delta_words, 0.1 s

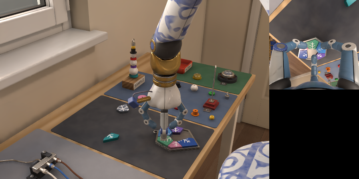R 73 501 704, 1 100 0, 6 0 100, 41, tips 0 -29 132, 24 14 132, -24 14 132. Base. Camera 1322, 0 47 88, 100 1 0

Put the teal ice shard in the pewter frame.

R left 58 away 10 ccw 9 open 1t500500500i500500500m500500500 B500500500
